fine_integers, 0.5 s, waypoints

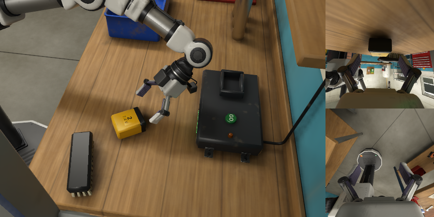R 564 -247 298, 0 0 -100, 0 -100 0, 96. L 569 474 64, -16 -69 -71, 97 -23 0, 95. Camera 1017 198 726, -50 37 -78, 59 81 1
56367,-24747,29812,31406,0,-30,9600,56871,47356,6369,19842,15688,-8212,9546

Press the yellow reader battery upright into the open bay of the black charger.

56355,-24751,29817,31415,0,-14,9599,55810,42950,2106,19903,15735,-8197,9600
